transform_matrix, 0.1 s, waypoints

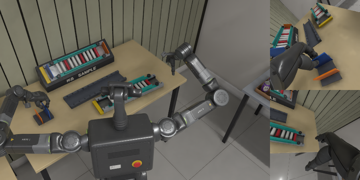R 473 -367 268, 0 0 -100, 100 0 0, 96, tips 15 -12 123, 21 106 124, 4 106 125, -13 107 122, -28 104 102. L 436 400 80, 3 -6 -100, -48 87 -7, 0, tips 15 -40 124, 23 -55 126, 6 -55 125, -10 -40 63, -21 -39 57. Base. Camera -640 95 1260, 69 -15 -71, -19 -98 3
right matrix: 0.000 1.000 -0.003 0.473 1.000 0.000 0.001 -0.367 0.001 -0.003 -1.000 0.268; gripper: 0.096; thumb: 0.015 -0.012 0.123; index: 0.021 0.106 0.124; middle: 0.004 0.106 0.125; ring: -0.013 0.107 0.122; little: -0.028 0.104 0.102
left matrix: -0.877 -0.479 0.031 0.436 -0.480 0.875 -0.064 0.400 0.004 -0.071 -0.997 0.080; gripper: 0.000; thumb: 0.015 -0.040 0.124; index: 0.023 -0.055 0.126; middle: 0.006 -0.055 0.125; ring: -0.010 -0.040 0.063; little: -0.021 -0.039 0.057
base: 0.000 0.000 0.000

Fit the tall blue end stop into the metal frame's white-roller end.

right matrix: 0.001 1.000 -0.002 0.473 1.000 -0.001 0.002 -0.367 0.002 -0.002 -1.000 0.268
left matrix: -0.877 -0.479 0.032 0.435 -0.480 0.875 -0.064 0.401 0.003 -0.072 -0.997 0.123; thumb: 0.017 -0.056 0.118; index: 0.022 -0.046 0.123; middle: 0.005 -0.047 0.121; ring: -0.010 -0.040 0.059; little: -0.021 -0.040 0.054
